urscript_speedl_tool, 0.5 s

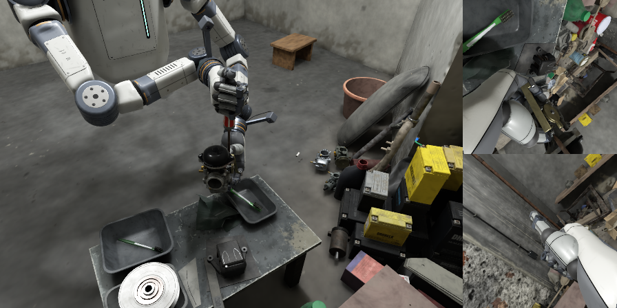R 50 289 528, 89 4 -45, -45 -2 -89, 0, tips 67 94 80, 22 42 70, 5 41 71, -11 37 69, -29 45 73. L -20 514 540, -31 -22 -92, -12 -95 27, 50, tips 12 -13 124, 23 -69 125, 5 -86 125, -17 -84 121, -26 -73 109. Camera 916, -1 64 77, 100 2 0

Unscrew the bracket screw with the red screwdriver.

speedl(in_tool([-0.009, -0.038, -0.009, 0.55, 0.00, -0.01]), a=5) # right
rq_move(255) # right
set_thumb([0.000, 0.000, 0.000]) # right
set_index([0.000, 0.000, 0.000]) # right
set_middle([0.000, 0.000, 0.000]) # right
set_ring([0.000, 0.000, 0.000]) # right
set_little([0.000, 0.000, 0.000]) # right
speedl(in_tool([-0.004, 0.000, 0.000, -0.04, -0.25, -0.06]), a=5) # left
rq_move(162) # left
set_thumb([0.000, 0.000, 0.000]) # left
set_index([0.000, 0.000, 0.000]) # left
set_middle([0.000, 0.000, 0.000]) # left
set_ring([0.000, 0.000, 0.000]) # left
set_little([0.000, 0.000, 0.000]) # left
